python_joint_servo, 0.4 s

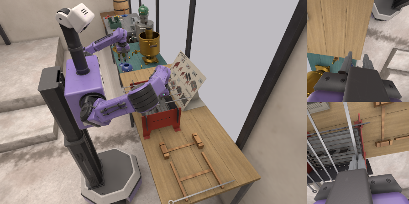R joints 133 34 53 114 -38 -83 88, 434 -118 236, 0 -1 -100, -1 -100 1, 6. L joints 138 114 61 125 -35 -149 -16, 325 473 232, 0 0 -100, -100 1 0, 35. Torso joints 737. Base. Camera 163 -889 991, 20 71 -67, 95 -30 -3
right.servo_j([2.313, 0.592, 0.929, 1.995, -0.655, -1.443, 1.530])
right.gripper.move(0.006)
left.servo_j([2.407, 1.990, 1.065, 2.176, -0.611, -2.597, -0.273])
left.gripper.move(0.035)
torso.move(0.737)
base.move(0.000, 0.000, 0.000)

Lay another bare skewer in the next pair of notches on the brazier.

right.servo_j([2.278, 0.443, 0.980, 2.005, -0.673, -1.346, 1.647])
right.gripper.move(0.000)
left.servo_j([2.406, 1.988, 1.066, 2.178, -0.609, -2.596, -0.271])
